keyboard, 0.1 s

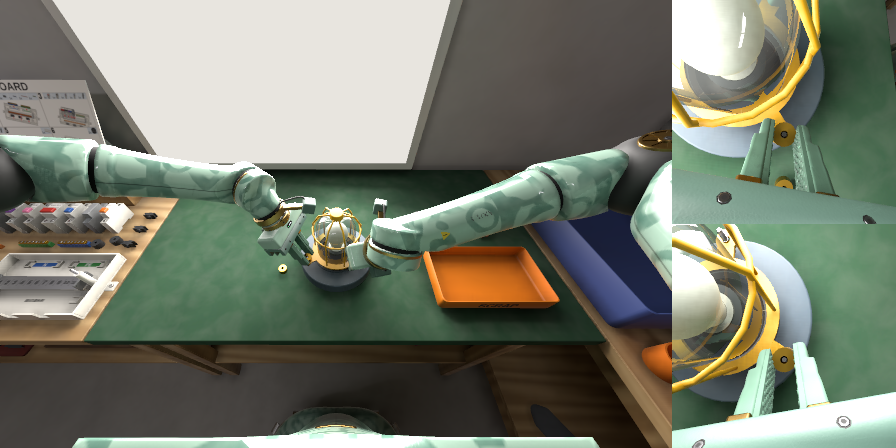R 70 453 287, -9 89 44, 98 -1 22, 19. L -72 453 295, 42 90 -13, -30 0 -95, 19. Base. Head 0 49. Camera 525, 0 75 66, 100 0 0

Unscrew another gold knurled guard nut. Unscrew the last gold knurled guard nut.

R> q8 x19 L> s1 q8 x19
